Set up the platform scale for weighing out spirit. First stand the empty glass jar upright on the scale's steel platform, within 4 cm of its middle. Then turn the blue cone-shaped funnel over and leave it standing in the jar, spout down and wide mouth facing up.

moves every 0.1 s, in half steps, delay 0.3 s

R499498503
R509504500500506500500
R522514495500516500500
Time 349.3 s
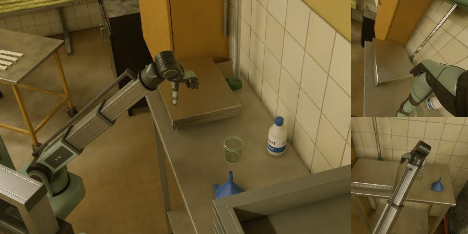C539 R494743586500600500550500587096t515488623i521606624m504606625r487607622e465709564

R543528487500530500500
R561542483500544500500
R578554476500556500500
R591564472499566498500
R600570467499572498500
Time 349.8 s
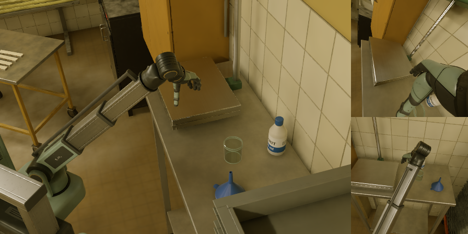C539 R497745585500600500557500582096t515488623i521606624m504606625r487607622e467712564

R604572467499576498500
R606572466499578498500
R606574466497578499500
R606574466497578499500
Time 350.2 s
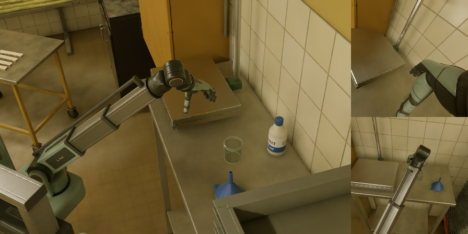C539 R509754580500600501578500562096t515488623i521606624m504606625r487607622e471719565

R606576466497576499500
R595580470499568498500
R579588475499556498500
R554588484499540498500
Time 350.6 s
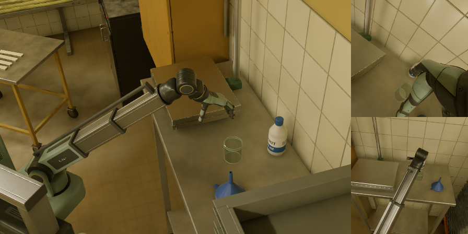C539 R525765575499600500597501525096t515488623i521606624m504606625r487607622e480729568

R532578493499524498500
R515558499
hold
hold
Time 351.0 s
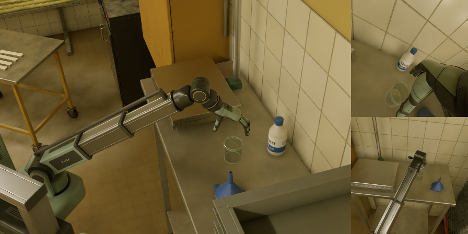C539 R539780570499600501600501491096t515488623i521606624m504606625r487607622e490743572

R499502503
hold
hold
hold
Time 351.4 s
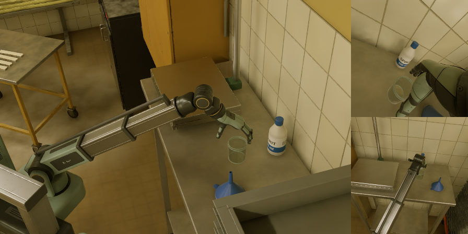C539 R540786569500600500599500488096t515488623i521606624m504606625r487607622e491747572

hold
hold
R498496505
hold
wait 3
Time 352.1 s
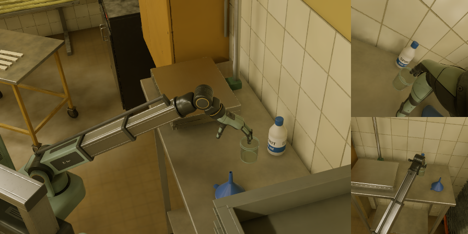C539 R540786569500600500599500488096t515488623i521606624m504606625r487607622e491747572

R508498503498506496500
R519498502495512491500
R530500503495520485500
R542502503495526480500
R549502504493530477500
